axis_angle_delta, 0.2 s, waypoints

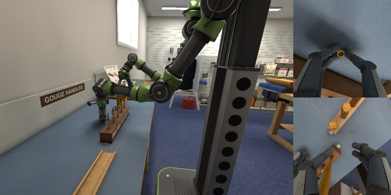R 529 -192 944, 1 -8 -100, -68 -73 5, 49, tips 0 -34 145, 12 32 146, -12 32 146. L 618 19 797, 0 0 -100, 46 -89 0, 8, tips 0 13 145, 12 -12 146, -12 -12 147. Base. Camera 272 802 1185, 8 -96 -28, -99 -10 4

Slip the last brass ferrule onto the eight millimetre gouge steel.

right position: 0.0 0.0 0.0; gripper: 4.9; thumb: 0.0 0.0 0.0; index: 0.0 0.1 0.0; middle: 0.0 -0.1 0.0
left position: 0.0 0.0 0.0; gripper: 0.0; thumb: 0.0 -1.0 -0.4; index: 0.0 0.8 -0.3; middle: 0.0 0.9 -0.3
base: 0.0 0.0 0.0
